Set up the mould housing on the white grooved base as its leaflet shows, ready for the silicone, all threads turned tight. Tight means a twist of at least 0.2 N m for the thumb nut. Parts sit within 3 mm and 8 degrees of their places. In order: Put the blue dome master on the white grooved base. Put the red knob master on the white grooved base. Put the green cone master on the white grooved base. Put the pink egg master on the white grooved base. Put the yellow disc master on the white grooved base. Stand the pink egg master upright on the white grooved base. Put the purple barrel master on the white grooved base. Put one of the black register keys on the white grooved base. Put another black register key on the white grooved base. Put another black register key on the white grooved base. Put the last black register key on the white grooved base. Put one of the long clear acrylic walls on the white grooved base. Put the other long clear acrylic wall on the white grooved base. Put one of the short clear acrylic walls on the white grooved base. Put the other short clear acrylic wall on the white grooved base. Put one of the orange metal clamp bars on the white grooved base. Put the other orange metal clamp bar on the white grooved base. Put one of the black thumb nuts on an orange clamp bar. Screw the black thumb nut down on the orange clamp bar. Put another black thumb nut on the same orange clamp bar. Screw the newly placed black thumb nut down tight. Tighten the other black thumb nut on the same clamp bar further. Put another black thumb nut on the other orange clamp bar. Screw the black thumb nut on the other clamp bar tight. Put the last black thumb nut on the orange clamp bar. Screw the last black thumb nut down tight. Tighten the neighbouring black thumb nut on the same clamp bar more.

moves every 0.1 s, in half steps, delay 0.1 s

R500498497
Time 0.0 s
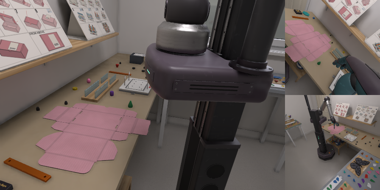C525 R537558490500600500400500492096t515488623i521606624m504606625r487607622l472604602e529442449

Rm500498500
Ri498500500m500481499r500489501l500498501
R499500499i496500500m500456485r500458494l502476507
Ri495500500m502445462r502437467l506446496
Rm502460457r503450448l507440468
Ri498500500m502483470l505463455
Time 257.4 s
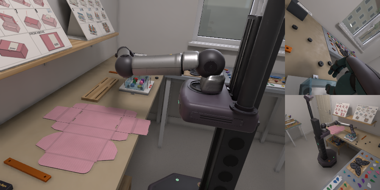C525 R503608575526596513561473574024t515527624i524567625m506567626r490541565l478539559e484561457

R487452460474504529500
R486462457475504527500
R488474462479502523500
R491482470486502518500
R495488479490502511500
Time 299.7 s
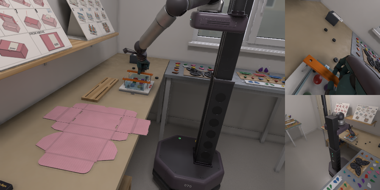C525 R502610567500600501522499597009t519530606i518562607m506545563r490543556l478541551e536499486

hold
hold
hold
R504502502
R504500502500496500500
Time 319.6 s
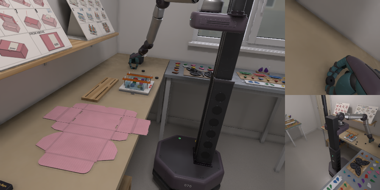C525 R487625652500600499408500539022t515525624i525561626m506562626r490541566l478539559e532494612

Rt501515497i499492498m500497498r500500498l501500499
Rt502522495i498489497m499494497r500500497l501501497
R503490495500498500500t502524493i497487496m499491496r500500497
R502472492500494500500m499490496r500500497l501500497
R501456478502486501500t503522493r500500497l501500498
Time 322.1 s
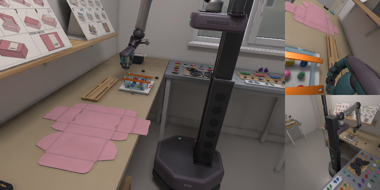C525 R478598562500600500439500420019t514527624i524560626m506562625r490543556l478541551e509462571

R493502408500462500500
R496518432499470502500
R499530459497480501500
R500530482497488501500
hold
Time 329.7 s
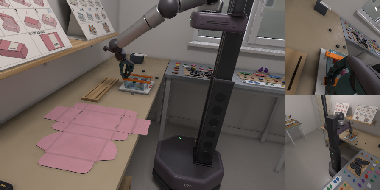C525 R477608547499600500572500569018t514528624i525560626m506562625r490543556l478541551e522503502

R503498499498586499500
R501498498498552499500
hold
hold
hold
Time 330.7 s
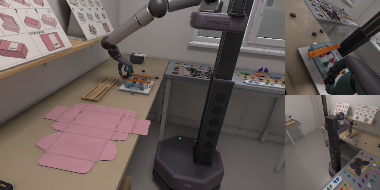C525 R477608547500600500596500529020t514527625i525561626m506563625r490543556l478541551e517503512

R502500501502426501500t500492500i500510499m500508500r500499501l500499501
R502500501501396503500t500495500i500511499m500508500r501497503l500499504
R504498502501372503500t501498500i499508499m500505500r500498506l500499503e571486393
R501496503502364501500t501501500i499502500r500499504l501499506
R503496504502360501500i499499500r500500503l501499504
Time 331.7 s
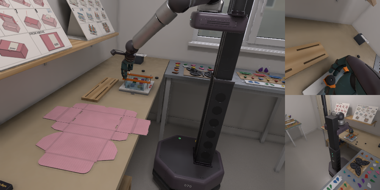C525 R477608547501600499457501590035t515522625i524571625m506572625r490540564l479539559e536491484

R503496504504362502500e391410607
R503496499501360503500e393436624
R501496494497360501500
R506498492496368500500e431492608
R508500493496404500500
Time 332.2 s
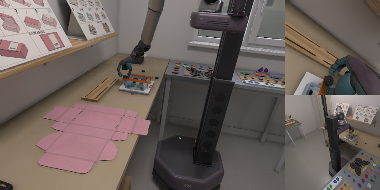C525 R476608548500600502403500524035t515522625i524571625m506572625r490540565l479539559e519479502

hold
hold
R504498500
hold
hold
Re491492518
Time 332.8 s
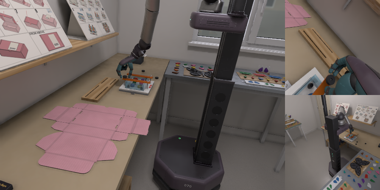C525 R477608547500600500400500491035t515522625i524571625m506572625r490540565l479539559e514480511

Re478474550
Re466460584
Re463458607
R501498503e468458610
Re474466617
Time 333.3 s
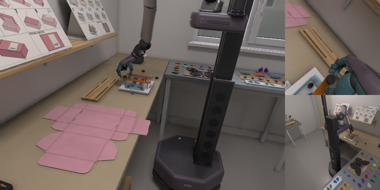C525 R477608547500600500400500492035t515522625i524571625m506572625r490540565l479539559e509475522

Re480472618
Re486480615
Re492486616
Re497492598
R502498501
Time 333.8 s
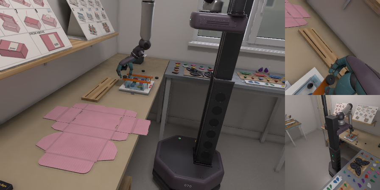C525 R477608547500600500400500492035t515522625i524571625m506572625r490540565l479539559e505469549

hold
hold
hold
hold
R502498501500502500500t500504500i500496500m500497500
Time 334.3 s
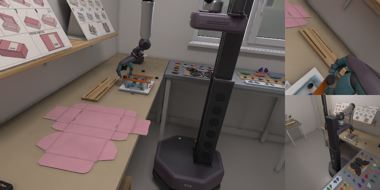C525 R477608547500600500400500492035t515522625i524571625m506572625r490540565l479539559e505469553

R502498501500504500500t500505500i500495500m501495500
R502498501500506500500t500505500i500495500
R502498501500512500500t500505500i500495500m500495500
R502498501500524500500t500505500i500495500m500495500
R503498499500540500500t500499500i500495500m500495500
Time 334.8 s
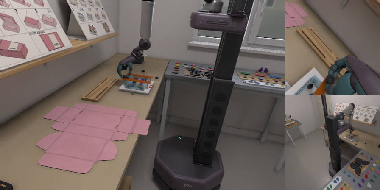C525 R477608547500600500400500498023t515527625i524564626m506565625r490540565l479539559e505469550

R501500498500562500500t500502500i499499500m500499500e504502412
R500500500500582500500t501510498i499497499m500497499l500500499
R502500501500594500500t502518495i499494498m499494497r500500497l500500498
R502498501502596501500t503521493i499491497m499492496l501500497
R500498500502594501500r500500497e516504427
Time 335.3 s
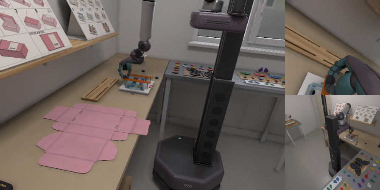C525 R477608547500600500414500551019t514529624i524563625m506563625r490540563l479539557e507469531

R497498501501598503500t503519494r500500497l501501497e499508502
R498498504499608502500e486510560
R500498504498620499500t505519494r500500497l500500498
R500498504499630497500r500501497l500500498
R501496503499634497500
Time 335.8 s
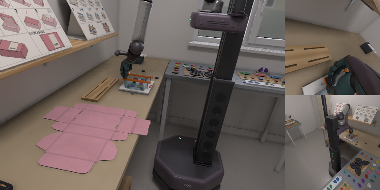C525 R476608547499600500475500597019t513529624i524561625m506563624r490540559l479540554e506472537

R501496503499636497500
R503496504499636497500t506519494r500501498l500501498
R503498504498636499500
R503498504498636499500
R503498504498636499500r499501499l500501499
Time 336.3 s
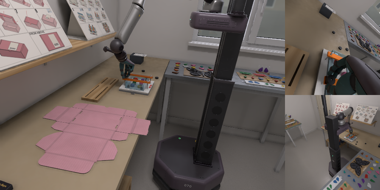C525 R477608547499600500566500575019t515529624i524562625m506563625r490541557l478541551e505485550

R503496504498626499500e509560573
R503496504498602499500e512550572
R504496502498570499500e511538560
R504496502500538500500
hold
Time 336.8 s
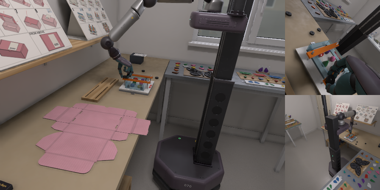C525 R477608547500600500599500517019t516529624i524563625m506563625r490542556l478542551e507494562

hold
hold
R503498504500494500500t502516495m500494498r500501500
R503498504500486500500t501507498i499497499m500498499
R502496501500474500500t500499500i500501500m500501500r500499500
R502496501500458500500t500497500i500503500m500503500r500499500
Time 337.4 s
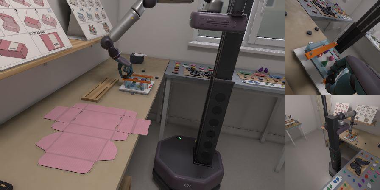C525 R477608547500600500598500520020t516528624i524563625m506563625r490543556l478542551e507494562

R502498501499426502500t500496500i500505500m500505500
R502498501499392502500t499494500i500508500m500507500r500500503l501498502
R502498501500368500500t499496500i500506500r500499504l501498505
R502498501500360500500i500503500r500499507l500499504
R502498501500358500500l500499503
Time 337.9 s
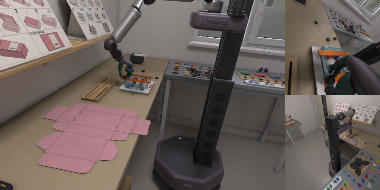C525 R477608547500600500566500575034t515522624i524572625m506571625r490541559l479540554e505486554

R502498501500356500500l500500502
R504498502502356501500i499500500r500500502
R502498501502358501500r500500502l501500502
R503496499502366501500r500500502e506448446
R503496499500376500500l500500502e508456447
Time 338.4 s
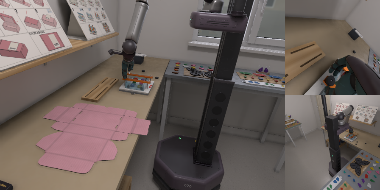C525 R476608547500600500479500598035t515522624i524572625m506572625r490540564l478539557e505475547

R504498500500384500500r500500501l500500502
R506500501498388499500
R506500501498388499500e497498587
R506500501498384499500e501508659
R503498499497378501500e518518721
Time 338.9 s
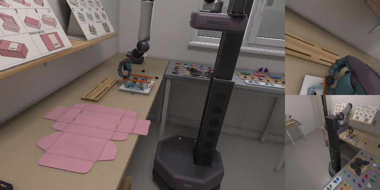C525 R477608547501600501408501540035t515522624i523572625m506572625r490540566l478539559e505469551

R499498497496370503500e548530754
R496496498495364504500e585552770
R496494500495364504500e612574753
R494492506496368507500
R493494510497376505500
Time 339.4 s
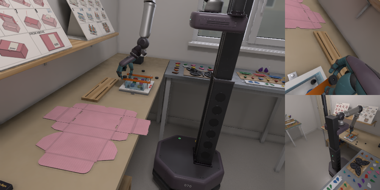C525 R478609545503600500409503458035t515522624i523572625m506572625r490540566l479539560e515475591

R490494515499380506500e635658624
R489494517500382504500
R491494513498376504500
R497498505497368501500
R502498501496360498500
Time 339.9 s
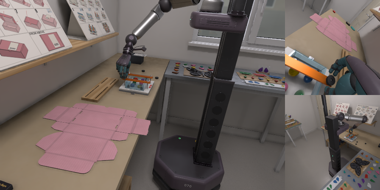C525 R477608547500600501476501403035t515522624i523572625m506572625r490540566l479539560e537502614

R503498499496362498500
R501496498498398499500
R501494498498442499500
hold
hold
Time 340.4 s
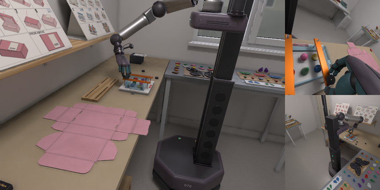C525 R477608547500600499557500418035t515522624i523572625m506572625r490540566l478539560e525507598

hold
R501500498
R501500498500502500500t500505500i500495500m501496500
R503500499502504501500
R503500499502506501500t500505500i500495500m500496500
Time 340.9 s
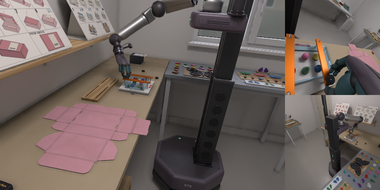C525 R477608547500600499557499418030t515524624i523569625m506570625r490540566l478539560e524507598

R503498499502508501500t500504500i500495500m500496500
R503498499500516500500t500504500i500495500m500496500e511506513
R503498499500530500500t500499500i500495500m500496501
R504500500500554500500i500499500m500496501
R504500500500586500500t501504499i500498499m500499500
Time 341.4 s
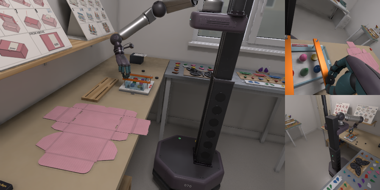C525 R477608547500600500550500413022t515527625i524564626m506564625r490540566l478539560e526508600

R504500502500612500500t502513497i499495498m500498498r500500498l500500499e569486580
R502498501500628500500t502519495i499492497m499494496r500500497l501500497
R503496499499630502500t503520494i499491497m499491496
R502496496499626502500r500500497l501501497
R504498493497620501500r500500497
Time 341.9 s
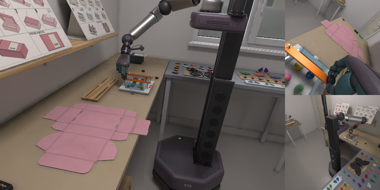C525 R477608547501600501469501405019t514529624i524562625m506564625r490540563l479539557e536498614

R504498493497618501500r500500497l500500498e373346385
R501496494497620501500r500500497l500500498
R498496499502624501500
R497496501504628502500t507519494i498494498r500501497l500501498e405440316
R499496502504630500500
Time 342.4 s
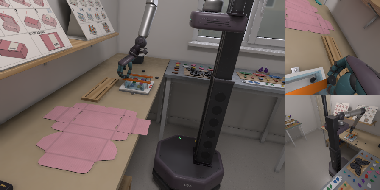C525 R477608546501600498411500454018t511529624i524560625m506564625r490540559l479540554e517477594

R499496502504632500500
R499496502504634500500t506518495i499492498r500501499l500501498
R500496500504636500500e477514406
R500496500503636499500
R501496498501636498500t502519494r499501499
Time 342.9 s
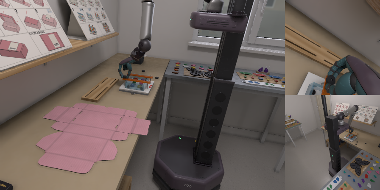C525 R476608546499600499411500546019t516529624i524562625m506563625r490542557l478541551e506474567

R501498498501636498500e497546480
R501496498501636498500
R501498498499636497500
R503496499498636499500
R503496499498636499500
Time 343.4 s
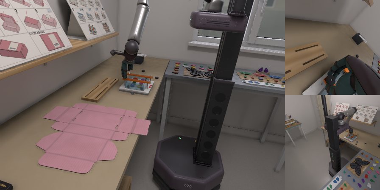C525 R476608547500600501498499600019t515528624i524561625m506563625r490542556l478542551e506486562

R503496499498636499500
R503496499498636499500
R503496499498636499500
R503496499498618499500
R502496496497590501500
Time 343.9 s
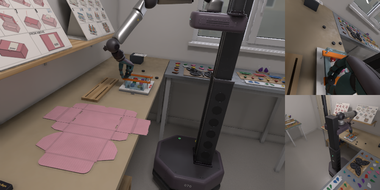C525 R477608547500600501575499566019t515528624i524562625m506563625r490542556l478542551e508496565

R502496496497556501500
hold
hold
hold
R501496498499494502500t501518495m500494497
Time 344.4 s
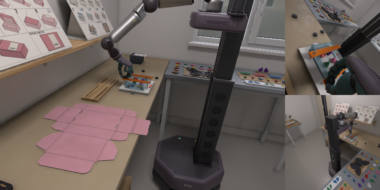C525 R477608547500600501596499529019t515528624i524562625m506563625r490542556l478542551e509500569

R501498498499486502500t500508498i499497499m500497499
R501496498499474502500t500499500i500501500m500501500
R501496498497460501500t500498500i500503500m500503500
R501498498497426501500t500496500i500504500m500505500
R501500498498394499500t499494500i500509500m500507500r500498502l500499501
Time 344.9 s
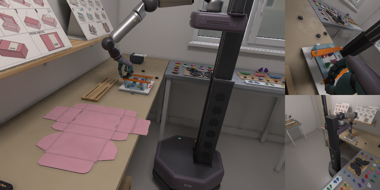C525 R477608547500600500590500544024t516526625i524564626m506565625r490542556l478542551e509498567

R501500498500372500500i500507500r500498506l501498505
R500498500500364500500t500499500m501503500l500499504
R502498501500362500500t500501500l501498504
R502498501500360500500r500500502l501499504
R502498501500360500500r500500502l501499504
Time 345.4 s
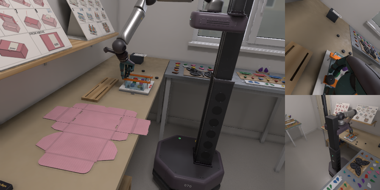C525 R477608546500600500529500596035t515522625i524572626m506571625r490540562l478540555e506489563

R503498499500360500500r500500502
R503496499499362502500r500500502
R503498499499362502500r500500502e503452515
R502498501499362502500
R504498502500362500500
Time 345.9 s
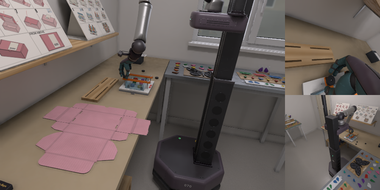C525 R476608546500600500427500569034t515522625i524572626m507571625r490540565l479539559e506475563

R504498500500364500500e518482577
R504498500498366499500e532496619
R504500500497366501500e554516662
R504500502497366501500e581544697
R501498503496370503500
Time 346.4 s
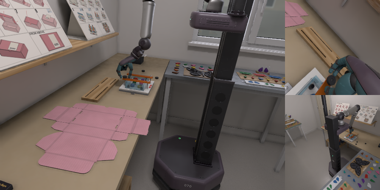C525 R477608545502600500403502477034t515522625i524572626m507571625r490540566l479539559e513474587

R497496505498374504500
R493496510498378504500e632640648
R490496515500378504500e610646595
R491494513496376503500
R494494508495370502500
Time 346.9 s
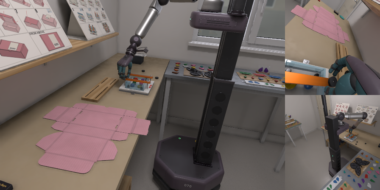C525 R478609546501600502459502409034t515522625i524572626m507571625r490540566l479539559e535498613

R498496504496366500500
R500498500498362499500
R501496498498378499500
R499496497498418499500
hold
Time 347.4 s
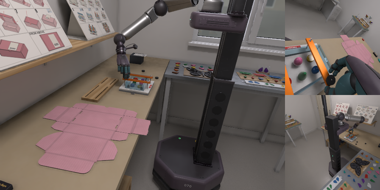C525 R477608547499600500542500409034t515522625i524572626m507571625r490540566l479539559e527506602

hold
hold
hold
R502500501500502500500t500504500i500496500m500497500
R503500499500504500500t500506500i500494500m500496500
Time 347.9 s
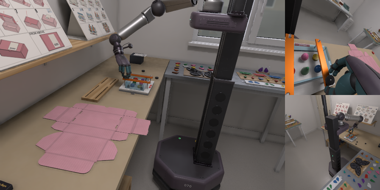C525 R477608546500600499557500418034t515522625i524572626m507571625r490540566l479539559e524506597

R503498499502508501500i500494500m500496501
R503498499502512501500t500505500i500494500m500496501
R504498502500524500500t500500499i500494500m500495500
R504498500500540500500i500494500m500494500
R504498500500574500500i499500500m500494500e548498559
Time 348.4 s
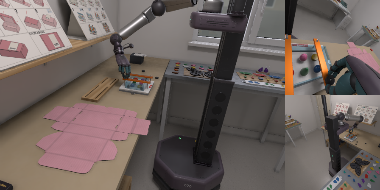C525 R477608546500600500552500414023t515527625i524564626m507565626r490540566l479539559e524506599

R504498502500604500500t501506499i499497499m500498499
R502498501500626500500t501513498i499495498m499496497r500500498l500501498
R502498501499632502500t502519496i499491497m499492496r500500497l501500497
R501498498499632502500t503519495i498490497m499490496l501500497
R503498495497628501500i498489497m500489496r500500497l501501497
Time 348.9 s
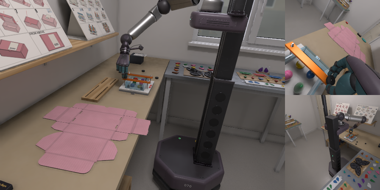C525 R477608546501600501485501401019t514528624i524562625m506563626r490540564l479539558e535501612

R503498495497626501500r500500497l501500497
R502498496497628501500l500500498
R501496498499630502500t505519494i499492497r500501497l500500498
R499496502502634501500e411446348
R499496502504636500500e437482371
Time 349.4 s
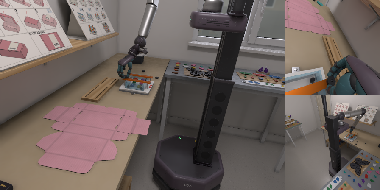C525 R477608546501600498408500461019t511527624i524559625m507563626r490541559l479539553e515476591

R501498503505636498500t507520494r500501498l500501499
R502498501505636498500e466518411
R503498499503636499500
R503498499503636499500r500501499l500501499
R503498499503636499500
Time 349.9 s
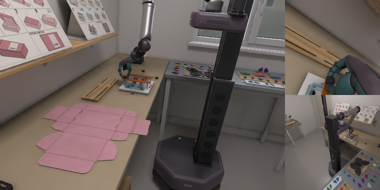C525 R476608546500600499411500546019t514528624i524560625m507562626r490542557l478540552e509478576

R503498499501636498500e494556472
R503498499501636498500
R502496496498636499500
R502496496498636499500
R501498498498636499500
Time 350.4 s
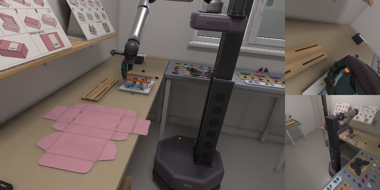C525 R476608547499600500488499599019t515528624i524560625m507562626r490543557l478541551e507489570

R501498498498636499500
R501498498498636499500
R501498498498636499500
R501498498498618499500
R502496496500590500500t504516496m499491496r499501499
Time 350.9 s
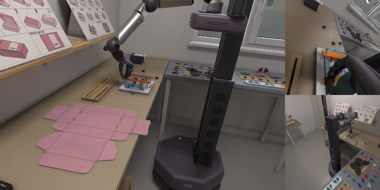C525 R477608547500600501575500566019t515528624i524561626m507562626r490543557l478541551e509501570

R502496496499554502500t504518495i497490497m499490495
R501496498499528502500
Rt501516496i498490497m500491496
Rt500517495i498488496
Rt500518495
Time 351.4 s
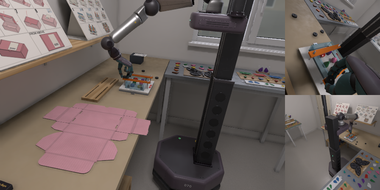C525 R477608547500600500596500529019t517529624i524562626m506562626r489543556l478541551e511505572

hold
Rt500512497i499492498m499493497
Rt500503499i500498499m500498499
Rt500498500i500501500m500501500
Rt500496500i500503500m500503500
Rt500494500i500508500m500507500r500499501l500500501
Rt499487500i500516499m500516499r500498503
Rt499491500i499513499m500513499r501497505l501498505
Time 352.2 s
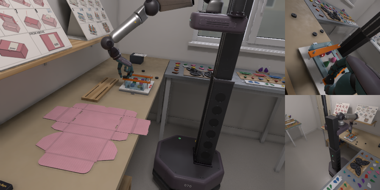C525 R477608546500600500596500529031t517523624i524569626m506569626r490542557l478541552e511505572

Rt499495500i499507499m500507499r500499506l501499503
Rt499499500i500501500r500500504l501498504
Ri500499500m500499500r500501503l501498503
Rr500500502l501499503
Rr500500502l500500502
